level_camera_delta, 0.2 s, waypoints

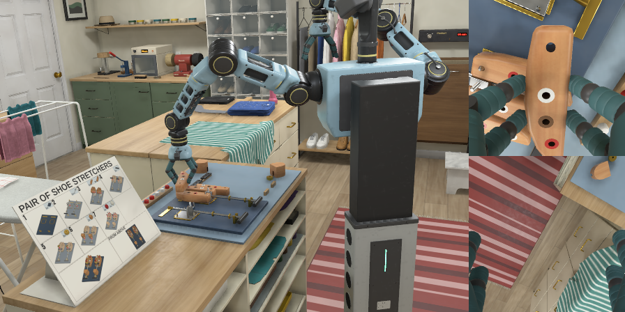R 345 230 2012, 0 100 0, -100 0 -9, 112, tips 19 -66 131, 19 66 131, -19 66 131, -19 -66 131. L -222 607 1630, 0 100 1, -100 0 3, 32, tips 19 24 130, 19 -24 130, -19 -24 130, -19 24 131. Base. Camera 1605, -2 31 95, 100 5 0

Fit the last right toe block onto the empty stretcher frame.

R500500500500500500500 L499499460500431499486t500486496i500523491m500523491r500477491 B500500500
